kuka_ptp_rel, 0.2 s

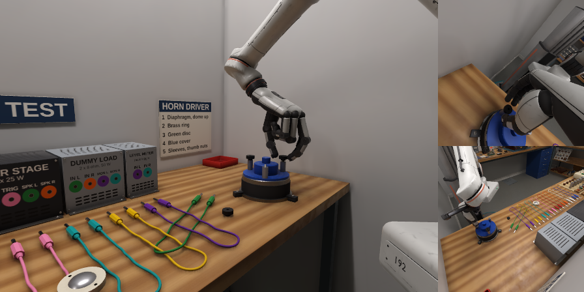R joints 57 31 87 -55 118 119, 260 -451 919, -1 -1 -100, -85 53 0, 32, tips 21 40 176, 34 93 178, 9 93 178, -14 57 93, -30 56 84. Torso joints 465. Base. Camera 422 260 1038, 4 -99 -14, -100 -4 0

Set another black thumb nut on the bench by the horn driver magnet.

PTP_REL {A1 5.22, A2 3.63, A3 -5.65, A4 7.73, A5 7.14, A6 13.33}
GRIP(32.1)
